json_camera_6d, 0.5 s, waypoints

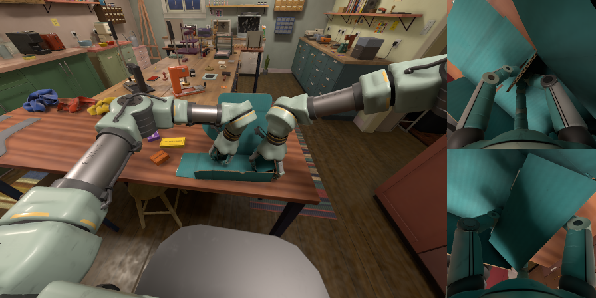R 162 70 570, 0 67 74, 100 4 -4, 74, tips 0 -42 149, 41 24 147, -35 27 146. L -18 42 615, -29 59 75, 32 -68 66, 0, tips 0 3 145, 12 -3 147, -5 -4 145. Base. Camera 466, 0 -73 -68
{"right": {"position": [0.162, 0.070, 0.570], "rotation": [0.061, -0.739, 0.671, 0.998, 0.043, -0.044], "gripper": 0.074, "thumb": [0.000, -0.042, 0.149], "index": [0.041, 0.024, 0.147], "middle": [-0.035, 0.027, 0.146]}, "left": {"position": [-0.018, 0.042, 0.615], "rotation": [-0.899, -0.438, -0.005, 0.325, -0.675, 0.662], "gripper": 0.000, "thumb": [0.000, 0.003, 0.145], "index": [0.012, -0.003, 0.147], "middle": [-0.005, -0.004, 0.145]}, "base": [0.000, 0.000, 0.000]}

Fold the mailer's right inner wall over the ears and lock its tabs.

{"right": {"position": [0.169, 0.078, 0.563], "rotation": [0.061, -0.727, 0.684, 0.998, 0.042, -0.045], "gripper": 0.054, "thumb": [0.000, -0.042, 0.147], "index": [0.041, 0.024, 0.147], "middle": [-0.021, 0.012, 0.147]}, "left": {"position": [-0.020, 0.050, 0.624], "rotation": [-0.892, -0.451, 0.000, 0.332, -0.658, 0.676], "gripper": 0.032, "thumb": [0.000, -0.020, 0.129], "index": [-0.023, 0.013, 0.120], "middle": [0.023, 0.014, 0.120]}, "base": [0.000, 0.000, 0.000]}
